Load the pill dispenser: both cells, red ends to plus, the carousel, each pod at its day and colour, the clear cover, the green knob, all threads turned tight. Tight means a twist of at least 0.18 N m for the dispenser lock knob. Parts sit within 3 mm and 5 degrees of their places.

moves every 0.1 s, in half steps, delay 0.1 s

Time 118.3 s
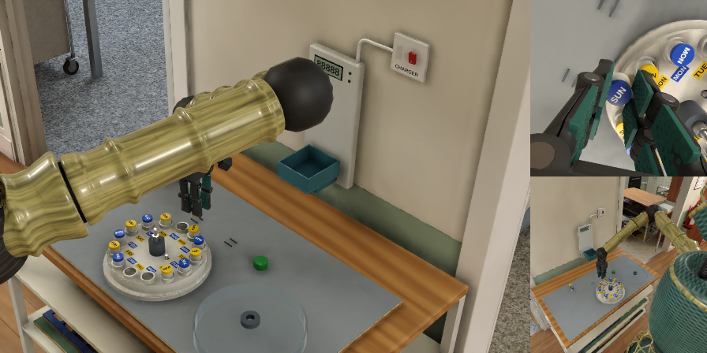C535 R460776617500600500449501414021e511653529

R478524497e494512516
R491516499500502500500e499514509
Re501506503
hold
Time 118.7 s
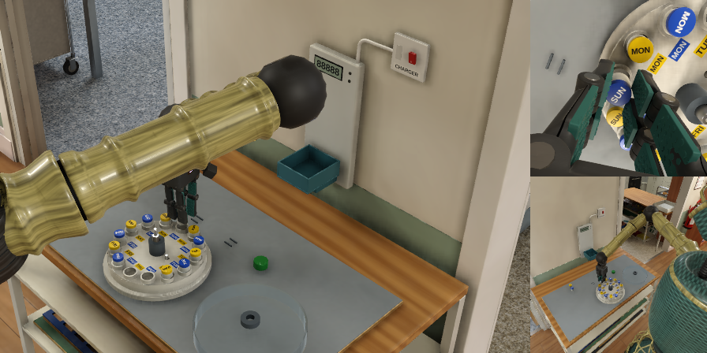C535 R454780616500600500447500415021e509655533

hold
R500508500
R500518500
R498522499
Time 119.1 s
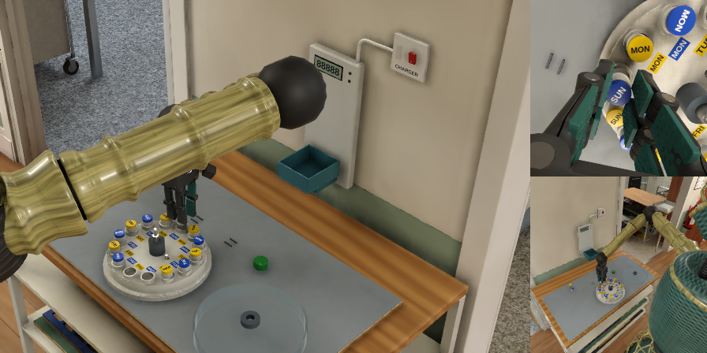C535 R453781616500600500447500415021e509655533

R499520502
R500514500
R500508500500500500513
hold
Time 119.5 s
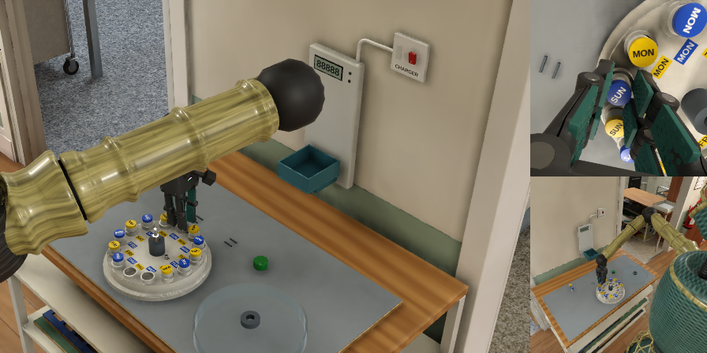C535 R453785616500600500447500415021e509658535

hold
hold
R500498500
R500484500
